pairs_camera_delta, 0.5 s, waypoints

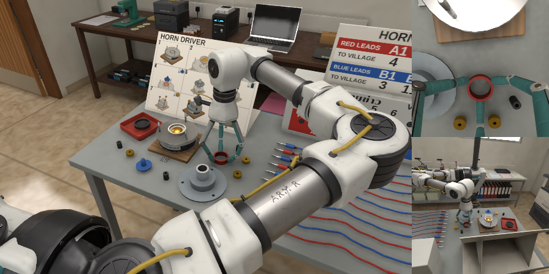R 46 57 820, -1 79 61, 87 -29 39, 44, tips 0 -29 199, 24 14 199, -25 14 199. Base. Camera 1385, 0 -79 -61

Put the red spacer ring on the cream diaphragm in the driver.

position x=-2 y=-23 z=-17 rotation rx=+0.1 ry=-0.4 rz=-0.3 grip=-15 thumb thumb_x=+0 thumb_y=+6 thumb_z=-2 index index_x=-8 index_y=-4 index_z=-2 middle middle_x=+9 middle_y=-5 middle_z=-2 | base forward=+0 left=+0 turn_left=+0.0
